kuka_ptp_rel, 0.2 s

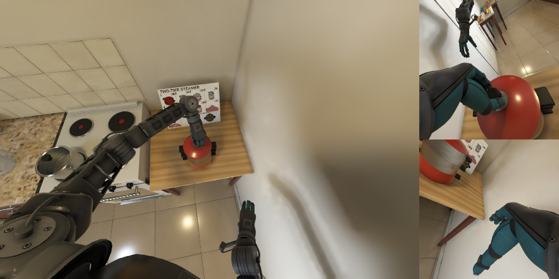R joints -44 15 -27 130 -38 -47 28, 268 -132 988, 16 -15 -98, 97 20 13, 96, tips 15 -12 123, 21 106 124, 4 106 125, -13 107 122. L joints 42 34 -47 69 86 -97 -106, 504 233 1049, 0 0 -100, 63 78 0, 22, tips 35 -28 122, 23 -69 125, 6 -60 123, -11 -43 56. Torso joints 685. Base. Head 25 63. Camera 217 27 1749, 41 19 -89, 43 -90 0

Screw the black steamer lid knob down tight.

L: PTP_REL {A1 -0.08, A2 0.20, A3 0.10, A4 0.64, A5 0.11, A6 -0.11, A7 0.45}
L: GRIP(6.1)
